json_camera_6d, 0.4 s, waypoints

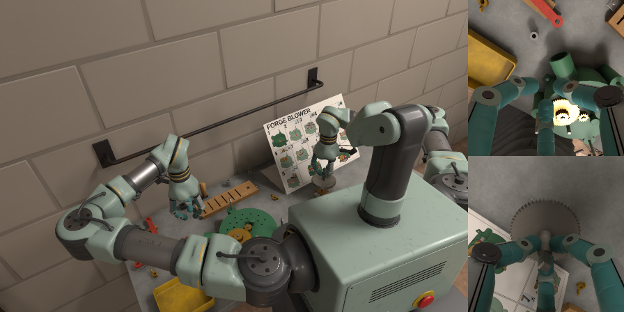R 349 65 1166, 9 80 59, -76 44 -48, 11, tips 0 -15 146, 11 6 146, -11 6 146. L -136 176 932, 9 80 59, -11 -59 80, 19, tips 0 17 146, 15 -9 147, -15 -9 146. Base. Camera 876, -10 -80 -59
{"right": {"position": [0.349, 0.065, 1.166], "rotation": [0.646, 0.402, -0.648, -0.758, 0.439, -0.483], "gripper": 0.011, "thumb": [0.000, -0.015, 0.146], "index": [0.011, 0.006, 0.146], "middle": [-0.011, 0.006, 0.146]}, "left": {"position": [-0.136, 0.176, 0.932], "rotation": [-0.990, 0.140, -0.033, -0.110, -0.585, 0.803], "gripper": 0.019, "thumb": [0.000, 0.017, 0.146], "index": [0.015, -0.009, 0.147], "middle": [-0.015, -0.009, 0.146]}, "base": [0.000, 0.000, 0.000]}

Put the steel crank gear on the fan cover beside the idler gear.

{"right": {"position": [0.345, 0.061, 1.161], "rotation": [0.646, 0.402, -0.648, -0.758, 0.440, -0.483], "gripper": 0.000, "thumb": [0.000, -0.006, 0.142], "index": [0.002, 0.001, 0.141], "middle": [-0.002, 0.000, 0.140]}, "left": {"position": [-0.136, 0.176, 0.931], "rotation": [-0.990, 0.140, -0.033, -0.110, -0.586, 0.803], "gripper": 0.019, "thumb": [0.000, 0.018, 0.146], "index": [0.015, -0.009, 0.146], "middle": [-0.015, -0.009, 0.146]}, "base": [0.000, 0.000, 0.000]}
